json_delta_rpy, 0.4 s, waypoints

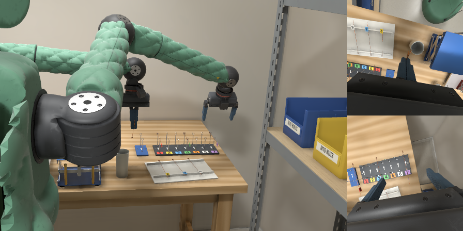R 903 -662 171, 38 5 -92, 13 -99 0, 110. L 706 -316 190, -12 -2 -99, -13 99 -1, 0. Camera -747 -374 711, 95 -6 -31, -4 -100 5

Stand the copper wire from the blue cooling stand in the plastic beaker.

{"right": {"position": {"x": -0.2, "y": -0.4, "z": 0.8}}, "left": {"position": {"x": -22.4, "y": 17.8, "z": 27.9}, "rotation": {"roll": -2.3, "pitch": 17.5, "yaw": -0.4}}}
